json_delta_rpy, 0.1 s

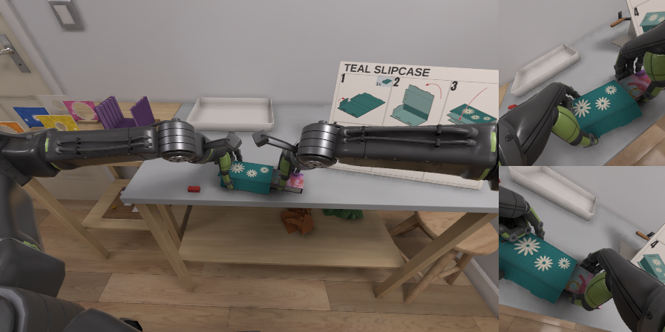R 498 86 819, -3 17 -98, 98 20 1, 51, tips 17 12 124, 20 78 125, 4 78 125, -13 78 121, -28 76 109. L 468 212 825, 12 -27 -96, -99 -12 -9, 56, tips 16 2 124, 15 -94 125, 6 -44 70, -10 -40 62, -21 -39 56. Base. Head 21 41. Camera 97 30 1209, 70 26 -66, 35 -94 0

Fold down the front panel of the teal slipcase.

{"right": {"grip": 0.38}, "left": {"position": {"x": 1.1, "y": -0.3, "z": -0.9}, "grip": 0.42, "thumb": {"thumb_x": 0.0, "thumb_y": -2.1, "thumb_z": 0.0}, "index": {"index_x": 0.0, "index_y": 1.2, "index_z": 0.0}, "ring": {"ring_x": 0.1, "ring_y": -0.7, "ring_z": -1.7}, "little": {"little_x": -1.2, "little_y": -0.3, "little_z": -1.0}}}
